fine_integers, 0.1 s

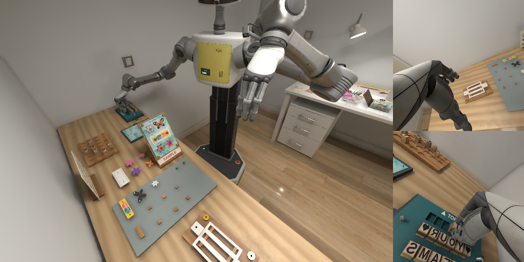R 369 -664 51, 0 -1 -100, 94 -34 0, 4, tips 16 36 134, 17 64 135, 7 48 68, -11 46 60. L 593 355 474, 0 0 -100, -100 0 0, 104, tips 9 10 133, 25 -112 135, 7 -113 135, -11 -113 131. Base. Camera 1015 451 712, -65 -43 -63, -52 85 -4
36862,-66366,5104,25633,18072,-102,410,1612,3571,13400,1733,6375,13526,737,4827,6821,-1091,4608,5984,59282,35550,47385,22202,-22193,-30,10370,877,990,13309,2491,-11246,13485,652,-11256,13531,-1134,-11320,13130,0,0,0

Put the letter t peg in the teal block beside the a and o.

36835,-66351,5003,25675,18020,-109,0,1685,4733,13045,1903,5225,13145,735,4827,6809,-1087,4534,6060,59297,35549,47381,22205,-22195,-13,10370,877,990,13309,2491,-11246,13485,653,-11256,13531,-1134,-11320,13130,1,2,0
